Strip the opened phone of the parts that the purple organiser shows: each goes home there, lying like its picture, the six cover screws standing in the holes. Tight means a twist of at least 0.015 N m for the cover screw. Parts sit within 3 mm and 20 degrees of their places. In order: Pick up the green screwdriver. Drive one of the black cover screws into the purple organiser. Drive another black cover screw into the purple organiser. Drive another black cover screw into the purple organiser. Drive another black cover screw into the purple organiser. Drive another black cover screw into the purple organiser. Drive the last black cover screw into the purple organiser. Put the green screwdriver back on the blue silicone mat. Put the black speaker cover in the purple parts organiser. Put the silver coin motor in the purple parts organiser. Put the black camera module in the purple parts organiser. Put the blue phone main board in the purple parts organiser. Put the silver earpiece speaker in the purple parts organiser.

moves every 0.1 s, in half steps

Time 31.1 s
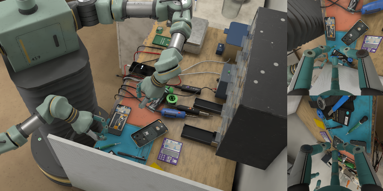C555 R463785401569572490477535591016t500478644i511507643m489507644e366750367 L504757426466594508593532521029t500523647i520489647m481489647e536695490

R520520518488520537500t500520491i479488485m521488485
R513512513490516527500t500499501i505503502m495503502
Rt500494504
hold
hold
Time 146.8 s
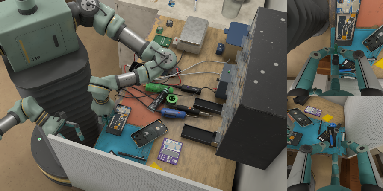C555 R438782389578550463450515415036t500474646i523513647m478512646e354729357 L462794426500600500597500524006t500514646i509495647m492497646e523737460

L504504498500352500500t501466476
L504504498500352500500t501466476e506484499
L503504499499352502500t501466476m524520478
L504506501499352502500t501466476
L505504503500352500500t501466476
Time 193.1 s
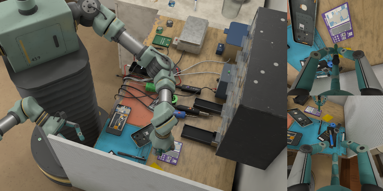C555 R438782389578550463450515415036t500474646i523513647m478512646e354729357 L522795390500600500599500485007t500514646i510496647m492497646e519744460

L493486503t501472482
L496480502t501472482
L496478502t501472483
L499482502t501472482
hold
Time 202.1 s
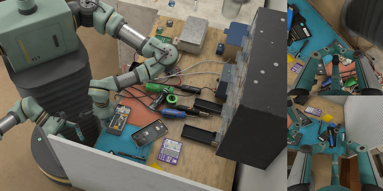C555 R438782389578550463450515415036t500474646i523513647m478512646e354729357 L463793421500600500417500555007t500514646i510495647m492497646e524724455

L496492499500610500500t501472482
L496494499500636500500e498520503
L494496501500644500500t501469479i475522477m521518482
L494498501500646500500t501467476i471524472m524519478e496532507
L496498502500646500500t501465475i468525468m527521474
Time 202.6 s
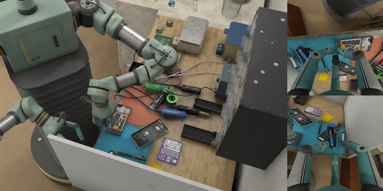C555 R438782389578550463450515415036t500474646i523513647m478512646e354729357 L462792421500600500499500600006t500514646i510495647m492497646e523727455

L496498502500646500500t501466476
L495498504500646500500t501466476e494530506
L494498506500646500500t501466476
L494498506500646500500t501466476
L497498505498646499500t501466476e493530507
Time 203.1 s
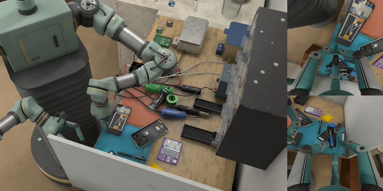C555 R438782389578550463450515415036t500474646i523513647m478512646e354729357 L461793422500600500587500549006t500514646i510496647m492497646e522733457

L498498506498646499500t501466476
L498498506500646500500t501466476e492534512
L500498507501646498500t501466476
L501498506501646498500t501466476e491534511
L501498506498646499500t501466476
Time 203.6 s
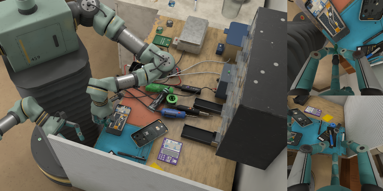C555 R438782389578550463450515415036t500474646i523513647m478512646e354729357 L462793423500600500585500447006t500514646i510496647m492497646e521739458

L502498504500646500500t501466476
L502498504500646500500t501466476e491534513
L502498504500646500500t501466476
L503496502500646500500t501466476e489540514
L503496502500646500500t501466476
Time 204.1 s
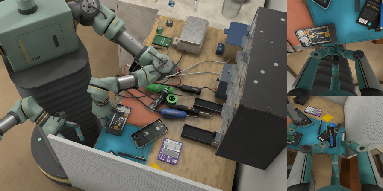C555 R438782389578550463450515415036t500474646i523513647m478512646e354729357 L462792423500600500494500400006t500514646i510496647m492497646e519746461

L503498499500646500500t501466476
L503498499500646500500t501466476e483540511
L503498499500646500500t501466476
L501498498500646500500t501466476
L499498497500624500500t501466476
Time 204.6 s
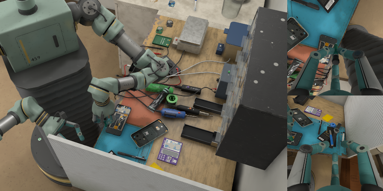C555 R438782389578550463450515415036t500474646i523513647m478512646e354729357 L463793423500600500415500448006t500514646i510496647m492497646e516754463

L499500497500578500500t501466476
L499502502500534500500t501466476
Lt501468477i471524471m525520477
Lt501473483i477521479m518517485
Lt501474484i478521481m517516486
L499498502t501474484
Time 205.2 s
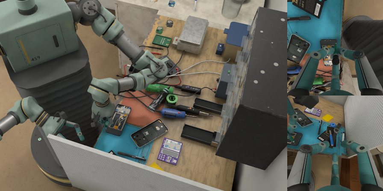C555 R438782389578550463450515415036t500474646i523513647m478512646e354729357 L463793422500600500402500480007t500514646i510496647m492497646e514756464

Lt501472482
Lt501471481
Lt501471481
L499498502t501472482i478521480
L500500500
L502504501
L502506501
L501506503498480499500
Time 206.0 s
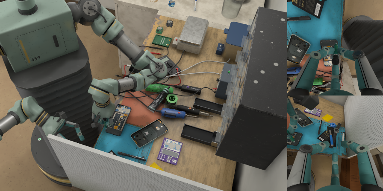C555 R438782389578550463450515415036t500474646i523513647m478512646e354729357 L463794422500600500402500479007t500514646i510495647m492497646e514757464

L498506503498434499500t501471481i476521478m519517484e514478500
L497504505500390500500t501469479i473523474m522519480
L498504506500362500500t501467477i470524470m526520476
L498504506500356500500t501466476i468525468m527521474e518468495
L496504507500354500500t501467476
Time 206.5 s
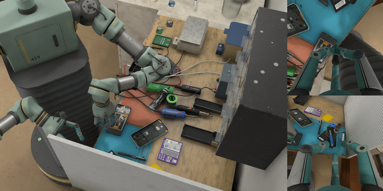C555 R438782389578550463450515415036t500474646i523513647m478512646e354729357 L463794422500600500439500421006t500514646i510496647m492497646e518750463

L494504506500352500500t501467476
L495504504500352500500t501467476e511474490
L493504503500352500500t501467476
L494504501500352500500t501467476
L494504501502352501500t501467476e507478490
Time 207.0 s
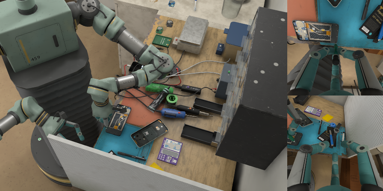C555 R438782389578550463450515415036t500474646i523513647m478512646e354729357 L462794423501600500540499408006t500514646i510496647m492497646e520743460

L496504499499352502500t501467476
L496504499499352502500t501467476
L496504499500352500500t501467476e504480491
L497504498502352501500t501467477
L497504498502354501500t501467477
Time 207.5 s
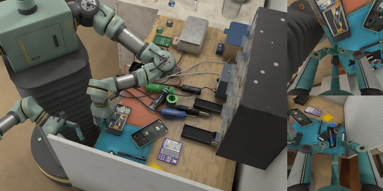C555 R438782389578550463450515415036t500474646i523513647m478512646e354729357 L461794422500600500600500491006t500514646i510496647m492497646e521737458

L499504497500354500500t501467476e503482492
L501504498500352500500t501467476
L501504498500352500500t501467476
L503504499500352500500t501467477
L503504499500352500500t501467477e504486498
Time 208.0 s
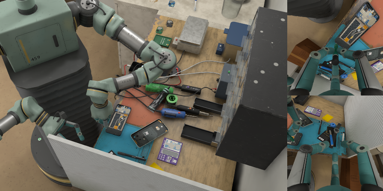C555 R438782389578550463450515415036t500474646i523513647m478512646e354729357 L462794421501600500556500583006t500514646i510496647m492497646e522731455

L504504501499352502500t501467476
L504504501499352502500t501467476
L506504502500352500500t501467476m526521475
L505504503500352500500t501467476e503486499
L504504505500352500500t501467476
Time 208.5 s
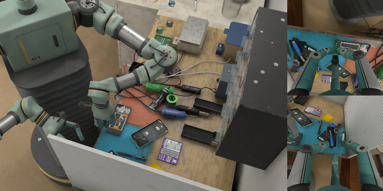C555 R438782389578550463450515415036t500474646i523513647m478512646e354729357 L463794421500600500455500589006t500514646i510495647m492497646e523727455

L503502507500374500500t501467476
L502496504500418500500t501467477
L502492504t501467477
Lt501467476
Lt501471481i473522475m521519481
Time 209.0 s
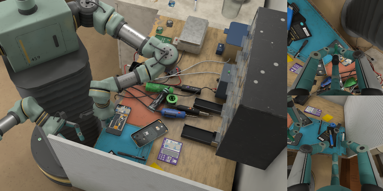C555 R438782389578550463450515415036t500474646i523513647m478512646e354729357 L463793421500600500414500551006t500514646i510495647m492497646e524724455

Lt501474484i478520480m516516486
Lt501474484
Lt501474484
L497496501498522499500t501472483
L497494501498566499500t501472482
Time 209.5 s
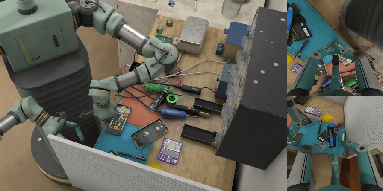C555 R438782389578550463450515415036t500474646i523513647m478512646e354729357 L463793421500600500417500555007t500514646i510495647m492497646e524724455

L496492499500610500500t501472482e496516499
L494494501500636500500t501472482e495526504
L494496501500644500500t501470480i474522476m521518482
L493498503500646500500t501467477i471523472m524520478
L494498501500646500500t501466475i468524468m527521474e495526504
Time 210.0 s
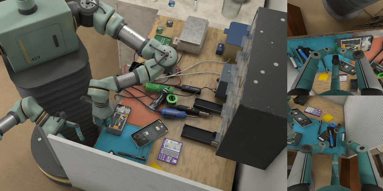C555 R438782389578550463450515415036t500474646i523513647m478512646e354729357 L462792421500600500489500599006t500514646i510495647m492497646e523728455

L493498503500646500500t501467476
L495498504500646500500t501467476
L496498507500646500500t501467476e492528505
L497498505500646500500t501467476e495532508
L497498505500646500500t501467476
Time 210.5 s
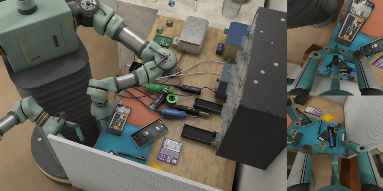C555 R438782389578550463450515415036t500474646i523513647m478512646e354729357 L462793422500600500587500549006t500514646i509495647m492497646e522733457

L498498506498646499500t501467476
L498498506498646499500t501467476e493530510
L500498507498646499500t501467476
L501498506500646500500t501467476e493536515
L503498507500646500500t501467476i469525468
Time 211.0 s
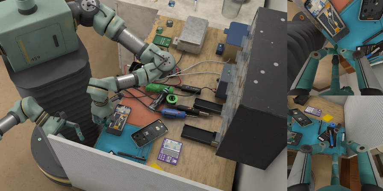C555 R438782389578550463450515415036t500474646i523513647m478512646e354729357 L462793423500600500585500447006t500514646i509495647m492497646e521739459

L504498505500646500500t501467476e491534513
L504498505500646500500t501467476
L502498504500646500500t501467476e488536511
L502496501498646499500t501467477
L503496499498646499500t501467477e483540511
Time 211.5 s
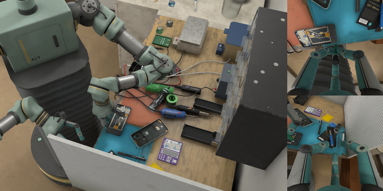C555 R438782389578550463450515415036t500474646i523513647m478512646e354729357 L463793423500600500494500400006t500514646i509495647m492497646e519746462

L503496499498646499500t501467477
L503498499500646500500t501467476
L503498499500644500500t501467476e479540510
L502498497500644500500t501467477
L501500498500624500500t501467477
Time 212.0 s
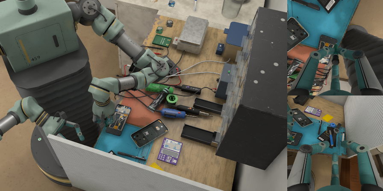C555 R438782389578550463450515415036t500474646i523513647m478512646e354729357 L463792422500600500410500456006t500514646i509495647m492497646e516754464

L499502497500580500500
Lt501467477
L499500502t501468478i470524471m525520477
Lt501473484i477521479m518517485
L499498502498500499500t501474484i478521480m517516486
L499498502t501474484
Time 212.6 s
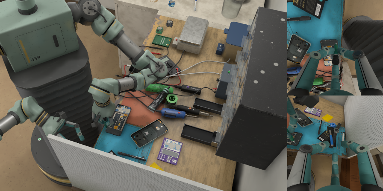C555 R438782389578550463450515415036t500474646i523513647m478512646e354729357 L463793422500600500402500480007t500514646i510495647m492497646e514757464

Lt501472482
Lt501471481
Lt501471482
L499498502t501472482
L499500502t501472482
L499502502t501472482
L499506502
L499506502500478500500
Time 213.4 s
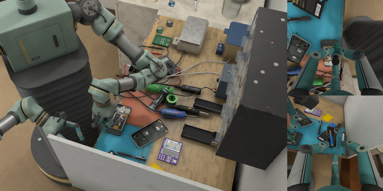C555 R438782389578550463450515415036t500474646i523513647m478512646e354729357 L463794422500600500402500480007t500514646i510495647m492497646e514757465

L498504503500434500500t501471481i476522478m519517483
L498504506500390500500t501469479i473523474m523519480
L497504508500364500500t501467477i470524470m526520476e519470496
L497504508500354500500t501467476i468525468m527521474e518472495
L496504507502352501500t501467476e513474494
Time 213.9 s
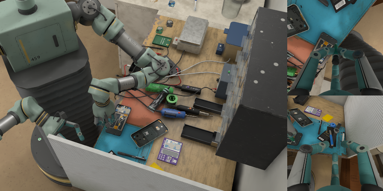C555 R438782389578550463450515415036t500474646i523513647m478512646e354729357 L463794422500600499439500421006t500514646i509495647m492497646e517752464

L494504506502352501500t501467476e513472492
L495504504502352501500t501467477m527521475e511472490
L493504503500354500500
L493504503500352500500
L493504503500352500500e507474490
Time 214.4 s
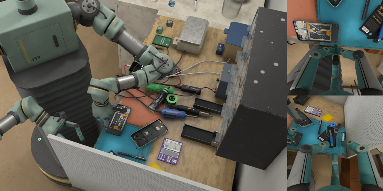C555 R438782389578550463450515415036t500474646i523513647m478512646e354729357 L462794423500600500540500408006t500514646i509495646m492497646e520745461

L494504501500352500500
L496504499500354500500
L497504498500354500500e505482492
L497504498499352502500
L497504498499352502500
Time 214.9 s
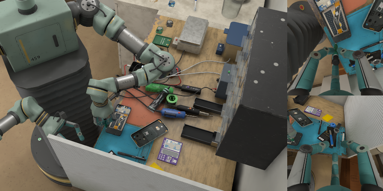C555 R438782389578550463450515415036t500474646i523513647m478512646e354729357 L462794422501600500600499490006t500514646i509495646m492497646e521739458

L499504497499352502500
L499504497502352501500e504482493
L502504497502352501500
L501504498502352501500
L503504499500352500500
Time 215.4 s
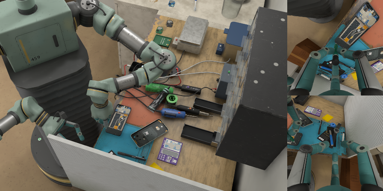C555 R438782389578550463450515415036t500474646i523513647m478512646e354729357 L462794421500600500556500583006t500514646i509495647m492497646e522733456

L503504499500352500500e504484498
L504504501500352500500
L505504503500352500500
L505504503498352499500e506486502
L504504505500352500500
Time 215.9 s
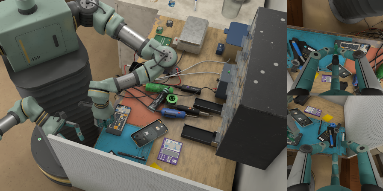C555 R438782389578550463450515415036t500474646i523513647m478512646e354729357 L463794421500600500455500589006t500514646i509495647m492497646e523728455

L504502505500374500500
L502496504500420500500
L501492503
L498492503500490500500
Lt501471481i473523475m522518481
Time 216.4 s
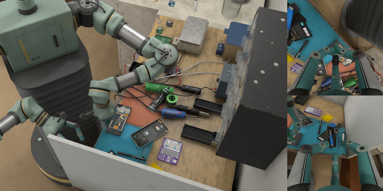C555 R438782389578550463450515415036t500474646i523513647m478512646e354729357 L463793421500600500414500551006t500514646i509495647m492497646e524725455

Lt501474484i478521480m517516486
L499496502t501474484
Lt501474484
Lt501472482
L499498502498504499500
L497496501498542499500t501472482
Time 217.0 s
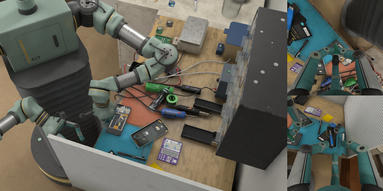C555 R438782389578550463450515415036t500474646i523513647m478512646e354729357 L463793421500600500414500551007t500514646i510495647m492497646e524725455

L496494502500590500500t501473483e498518503
L494494501500628500500
L494496501500642500500t501470480i474522476m521518482
L494496501500644500500t501468477i471524472m525520478
L494498501500646500500t501466476i468525468m528521474e493526503
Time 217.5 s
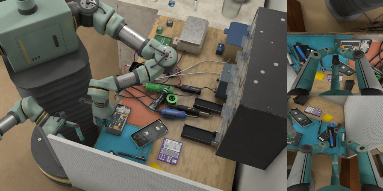C555 R438782389578550463450515415036t500474646i523513647m478512646e354729357 L462792421500600500489500599006t500514646i509495647m492497646e523728455

L493498503500646500500t501467477
L495498504500646500500t501467477e493534507
L494498506500646500500t501467476m527521474
L496498507500646500500
L497498505500646500500e495530508
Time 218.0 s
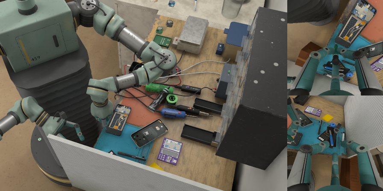C555 R438782389578550463450515415036t500474646i523513647m478512646e354729357 L461793422500600500582500558006t500514646i509495647m492497646e522734457

L498498506500646500500
L498498506500646500500e492534512
L500496507498646499500
L501496506498646499500e491534513
L503498507498646499500
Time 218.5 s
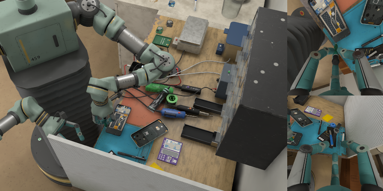C555 R438782389578550463450515415036t500474646i523513647m478512646e354729357 L462792423500600500590500456006t500514646i509495647m492497646e521740459

L502498504500646500500
L502498504500646500500e490536512
L503498502500644500500
L503498502500644500500e485542512
L504498501498646499500
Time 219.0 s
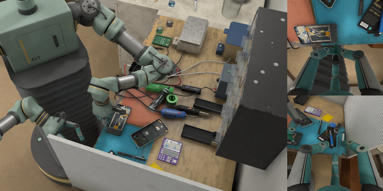C555 R438782389578550463450515415036t500474646i523513647m478512646e354729357 L463792423500600500505500400006t500514646i509495647m492497646e519747462

L504498501498646499500
L503498499500646500500e482538510
L501496498500646500500
L499498497500646500500e474542507
L499498497498640499500
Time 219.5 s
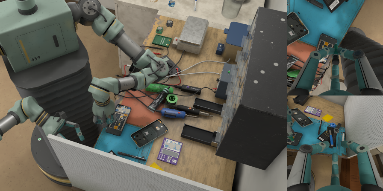C555 R438782389578550463450515415036t500474646i523513647m478512646e354729357 L463792422500600500415500447006t500514646i509495647m492497646e515755464

L500500500498602499500
L500502500500556500500
hold
L499500502500504500500t501471481i474523475m522518481
L499498502t501474485i478521481m517516486
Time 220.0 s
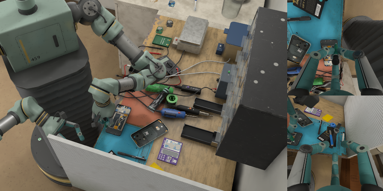C555 R438782389578550463450515415036t500474646i523513647m478512646e354729357 L463793422500600500402500480006t500514646i510495647m492497646e513759465

Lt501474484i478521480
Lt501474484
Lt501471481
hold
Lt501471482m518516485
L499498502t501472482
L499500502e504494498
L498504503e504494501
L499508502500494500500e504494501
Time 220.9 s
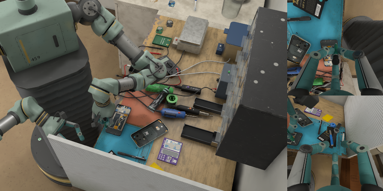C555 R438782389578550463450515415036t500474646i523513647m478512646e354729357 L463794422500600500402500480007t500514646i510495647m492497646e514758465

L498506503500458500500e507490500
L499504504500410500500t501470480i474522476m521518482
L498504506500374500500t501468478i471524472m525519478e517474496
L497504508500358500500t501466476i468525468m528521474
L496504507502354501500t501467477e513472494
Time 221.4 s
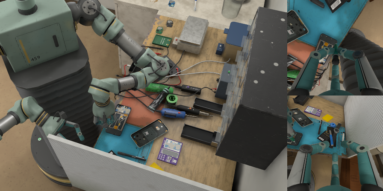C555 R438782389578550463450515415036t500474646i523513647m478512646e354729357 L463794422500600499423500436006t500514646i510496647m492497646e517753464

L496504507502352501500t501467477m527521474e512472493
L495504504502352501500t501467476e510474492
L495504504500352500500
L493504503500352500500
L493504503500352500500e508474488
